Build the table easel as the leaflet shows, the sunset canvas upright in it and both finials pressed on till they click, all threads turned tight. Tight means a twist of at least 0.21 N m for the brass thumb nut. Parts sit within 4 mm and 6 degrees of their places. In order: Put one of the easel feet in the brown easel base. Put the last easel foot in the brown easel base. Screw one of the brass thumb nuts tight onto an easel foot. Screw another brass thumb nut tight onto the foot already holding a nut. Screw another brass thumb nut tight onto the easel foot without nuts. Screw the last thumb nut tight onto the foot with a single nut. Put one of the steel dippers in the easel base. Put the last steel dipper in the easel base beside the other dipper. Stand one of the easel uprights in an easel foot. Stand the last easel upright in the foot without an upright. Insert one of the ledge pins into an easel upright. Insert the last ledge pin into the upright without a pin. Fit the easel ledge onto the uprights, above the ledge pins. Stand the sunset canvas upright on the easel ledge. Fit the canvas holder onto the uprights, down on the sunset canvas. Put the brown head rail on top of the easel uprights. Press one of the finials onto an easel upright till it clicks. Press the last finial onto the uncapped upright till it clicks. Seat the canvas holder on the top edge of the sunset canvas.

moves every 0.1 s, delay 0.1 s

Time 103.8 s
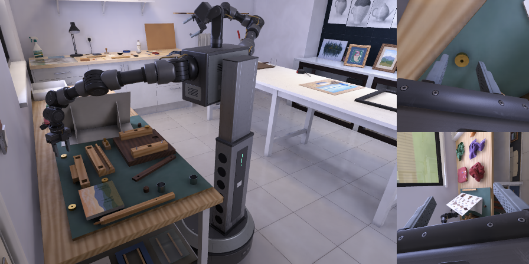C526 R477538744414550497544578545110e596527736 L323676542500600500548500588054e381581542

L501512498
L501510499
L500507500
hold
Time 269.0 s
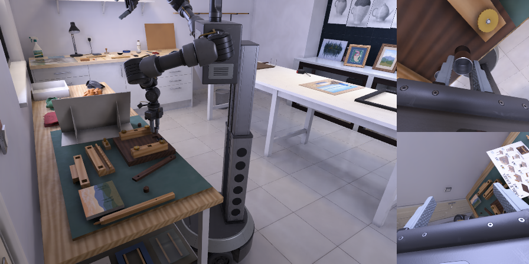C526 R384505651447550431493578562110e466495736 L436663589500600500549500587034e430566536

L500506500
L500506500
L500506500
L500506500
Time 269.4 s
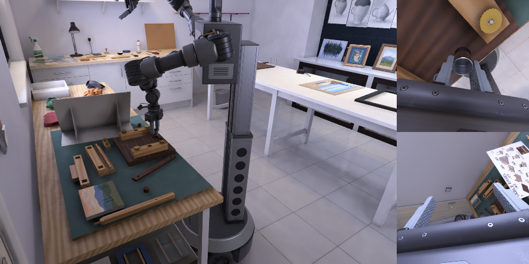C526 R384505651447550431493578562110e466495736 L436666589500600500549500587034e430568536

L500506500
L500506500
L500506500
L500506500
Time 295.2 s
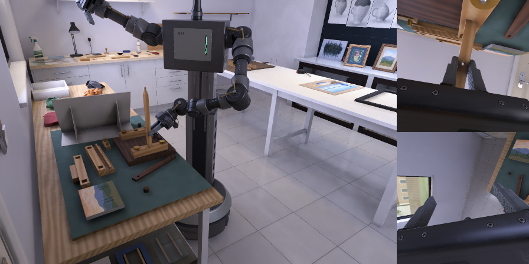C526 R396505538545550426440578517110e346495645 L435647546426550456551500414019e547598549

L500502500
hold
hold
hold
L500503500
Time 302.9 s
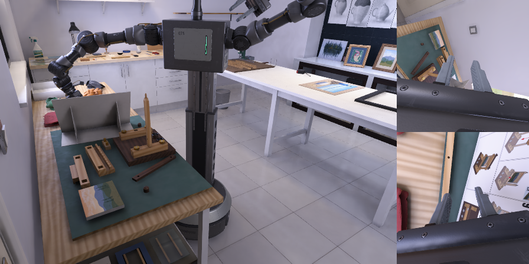C526 R319652637541590515573477435045e337551648 L529506503425551457439422515033e625493573

R513543526517517504500
R511532519511510503500
R508521511505505502500
R504510505
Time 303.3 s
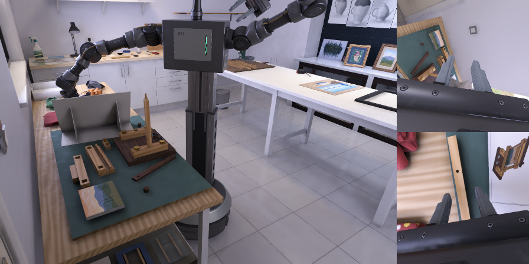C526 R325670648542587527554500416045e340565644 L528507502425551457439422515033e625494573

hold
R500500500500500500500
hold
R500500499
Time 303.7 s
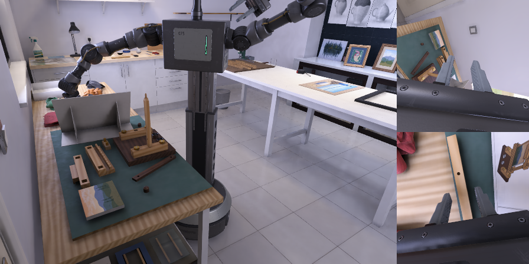C526 R325672649542587526553500415045e340566644 L529506503425551457439422515033e625494573

hold
R501501500
R501502502
R503506503
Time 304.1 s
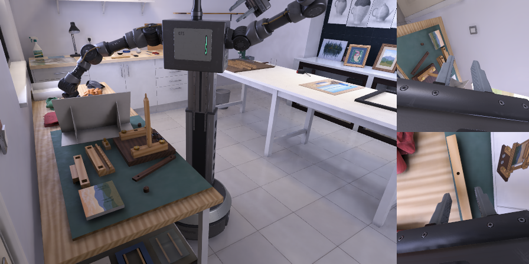C526 R325672649542587527553500415045e341566644 L528506502425551457439422515033e625494573

R505510505
R507514505
R507515505
R506513504
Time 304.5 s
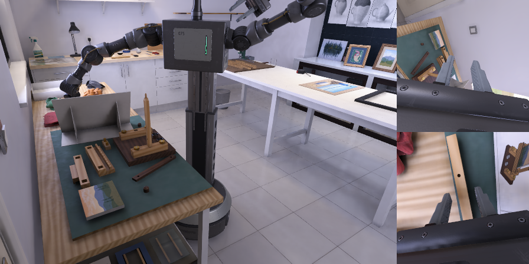C526 R327676651542587527553500415045e341569645 L529506502425551457439422515033e625494573

R505510504
R503506502
hold
hold
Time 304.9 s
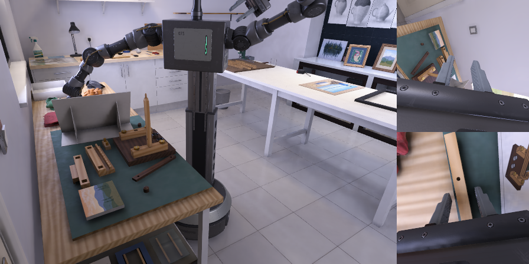C526 R329679652542587527553500415045e342570645 L528506502425551457439422515033e625494573

hold
R500500500500500500460
R500500500500500499460
R500500500500500499460
R500500500500500500466
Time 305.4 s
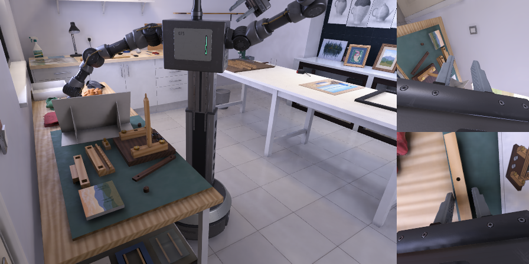C526 R329679652543586527553500415027e342571645 L529506502425551457439422515033e625494573

hold
hold
R500497500
R500492500
R500484500
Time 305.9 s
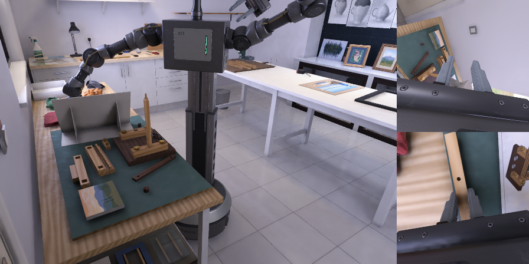C526 R329679652543586527553500415019e342571645 L528507502425551457439422515033e625494573

R500476501
R500474500
R501477501
R501486500
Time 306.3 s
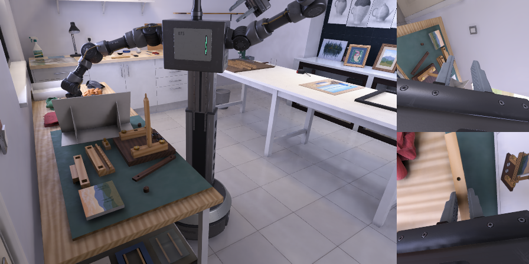C526 R329672652542587526553500415019e339563649 L528506502425551457439422515033e625494573

R500493500
hold
hold
hold
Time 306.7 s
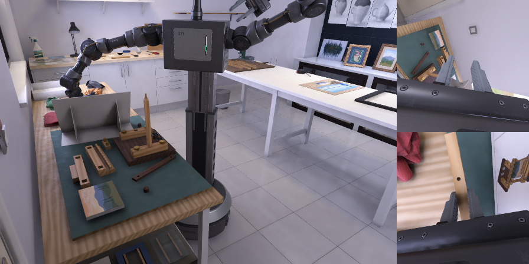C526 R329668652543586527553500415019e338560651 L528506502425551457439422515033e625494573

R501492495496501498500
R502481488492504495500
R502465478485507490500
R504453470479509486500
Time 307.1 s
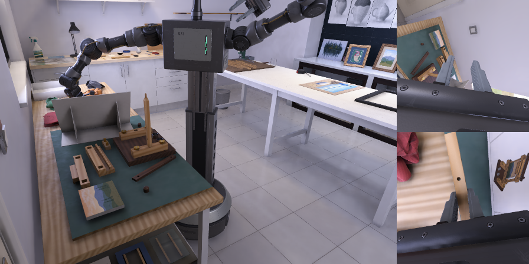C526 R329664649547586520550493414019e338557654 L528506502425551457439422515033e625494573

R505442462473509483500
R507438458470508482500
R508436455467506482500e499482511
R509436454466504484500
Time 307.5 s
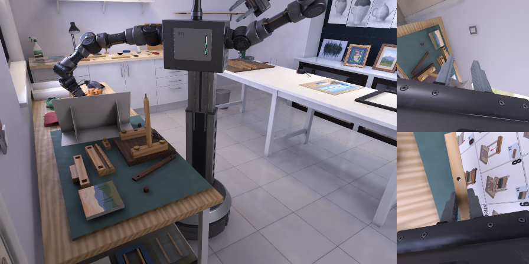C526 R331646637562578491538460417019e337551659 L528506503425551457439422515033e625494573

R510437454465501486500
R512436455463499487500e500489507
R515438456462495489500e499490502
R518440457461492491500e499491500
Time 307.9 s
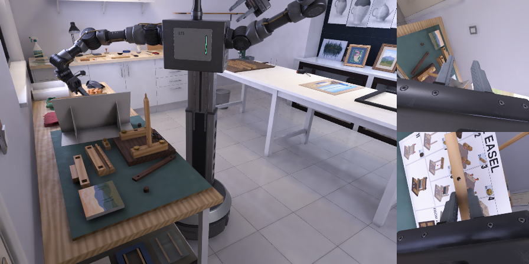C526 R335619618576549457524418448019e336544663 L528507502425551457439422515033e625494573

R522444457462489494500
R527448458462486496500
R532455460464483498500
R538462463464480500500
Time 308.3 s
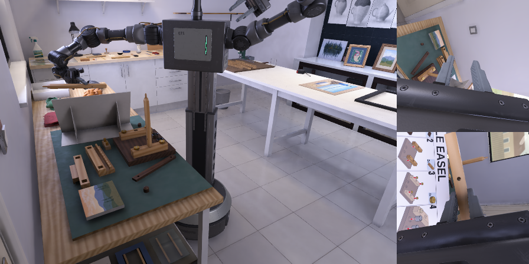C526 R342601604584523451521403491019e336542662 L528506503425551457439422515033e625493573

R544471466466478503500
R550478468467477505500
R555487472469476506500
R559495476470475508500
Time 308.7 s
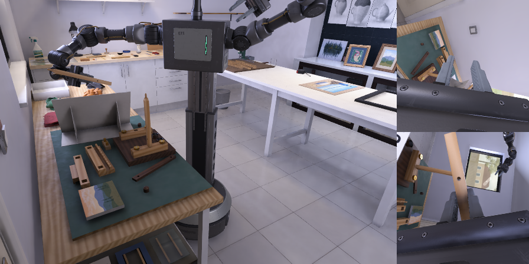C526 R361588590596506474518413545019e336540652 L528506502425551457439422515033e625493573

R562505481471475509500
R564512485472476511500
R564520490472477513500
R561526494472479515500
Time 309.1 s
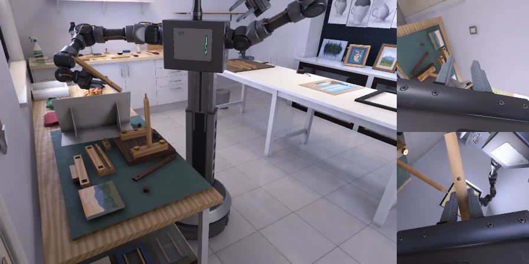C526 R385590583599513503506438579019e337538638 L528507502425551457439422515033e625493573

R552534500471482518500
R540541505472486520500
R518548512474489522500
R500552519479490521500e500505504
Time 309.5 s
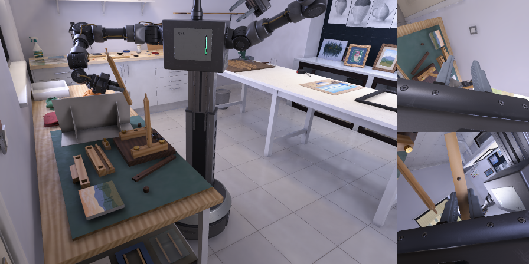C526 R402601582592535516496468595019e339536632 L529507502425551457439422515033e625493573

R489554524484485516500e501513494
R491552525488479508500e505520479
R503546520491472499500
R516538513494471493500
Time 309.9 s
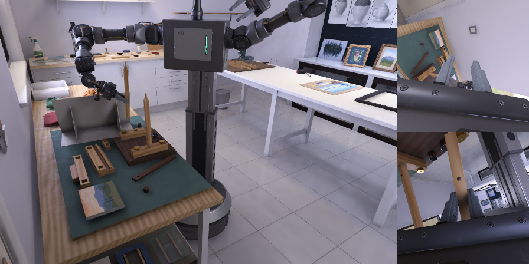C526 R401623592579557523478491597019e341542625 L528506503425551457439422515033e625494573

R521527507496475491500e523522451
R519517504497483493500
R511508503498491495500
L499498504500500500500
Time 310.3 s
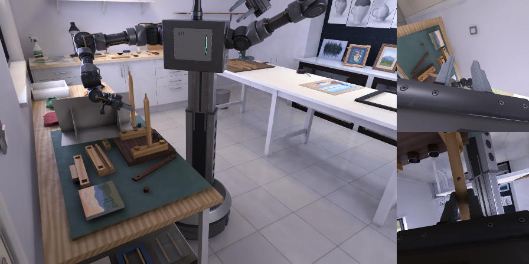C526 R408632594575551543450500587019e348549610 L529507502425551457439422515033e625493573

hold
hold
hold
hold
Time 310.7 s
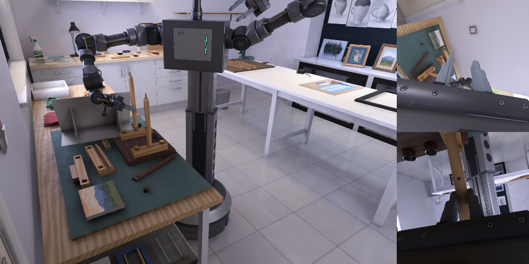C526 R408633595575550544449501586019e348549610 L528506503425551457439422515033e625493573

R501499499
R501499499
hold
hold
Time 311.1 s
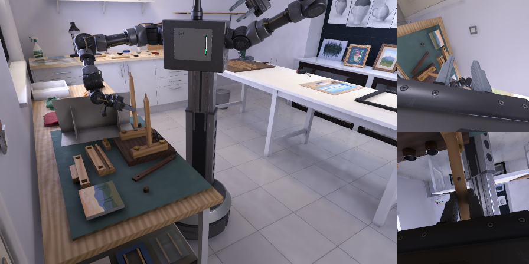C526 R409633594575550544449500586019e348549609 L529506503425551457439422515033e625493573

hold
hold
hold
hold
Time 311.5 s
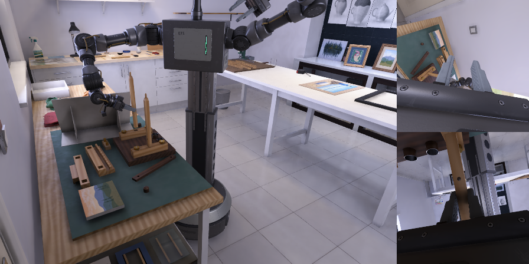C526 R409633594575550544449500586019e348549609 L528506502425551457439422515033e625493573

R500501500
R500503500
R500504500
R500505500
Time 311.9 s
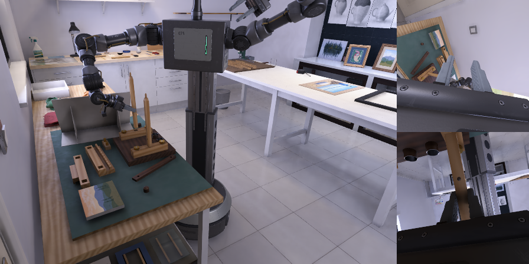C526 R409634594575550544449500586019e348550609 L528506503425551457439422515033e625493573

R499505500
R499506500500500501500
R499506500
R500506500
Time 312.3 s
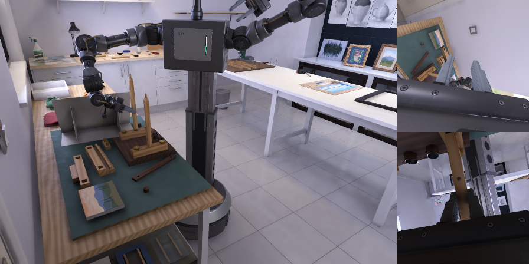C526 R408636594574550544449500586019e349550608 L529506503425551457439422515033e625493573

R500505500
R500505500
R500505500
R500506500
